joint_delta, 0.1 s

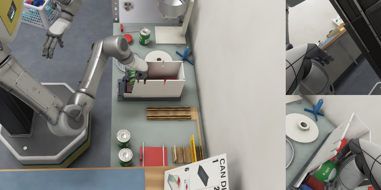R joints 35 28 -65 107 12 -90 72, 558 -78 99, -12 -12 -99, 99 -1 -12, 31, tips 13 17 134, 17 81 135, 7 49 67, -11 46 60. L joints -12 44 -40 136 83 -68 -72, 174 89 90, -19 -41 -89, 36 82 -45, 104, tips 9 10 133, 25 -112 135, 7 -113 135, -11 -113 131. Torso joints 819. Base. Camera 508 -772 1188, 6 49 -87, 100 -3 5

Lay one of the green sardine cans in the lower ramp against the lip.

R489495492475484528503485t501523496i501478495m500500500r500499500 L500500500499500500499500m500500500r500500500 B500500500
